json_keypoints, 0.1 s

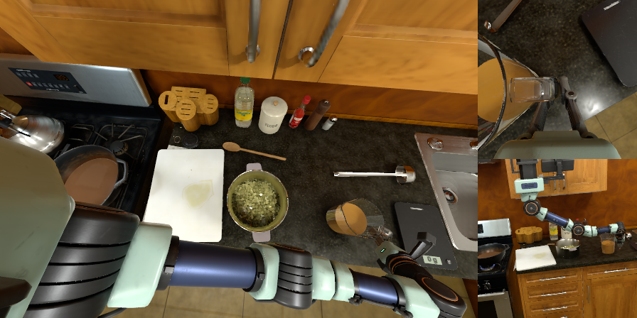R 670 70 74, 27 53 -81, 89 -46 -1, 10. Base. Head 96 68. Camera 194 57 680, -4 37 -93, 99 10 0
{"arm": {"points": [637.7, 6.5, 171.1, 656.5, 76.3, 74.2, 682.8, 62.7, 74.0]}, "base": [0.0, 0.0, 0.000], "head": [1.676, 1.188]}

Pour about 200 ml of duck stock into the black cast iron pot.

{"arm": {"points": [642.4, 3.4, 198.8, 661.9, 73.2, 102.6, 679.6, 64.0, 101.6]}, "head": [1.675, 1.187]}
